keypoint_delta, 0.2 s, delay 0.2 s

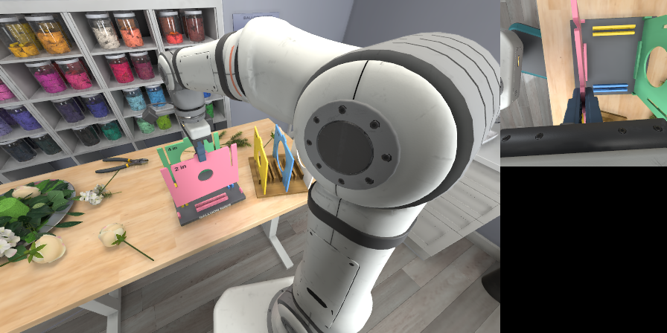R -138 341 406, 0 100 0, -51 0 86, 5. Camera 580, 0 69 73, 100 0 0

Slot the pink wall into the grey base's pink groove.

R500528500497501504504501497
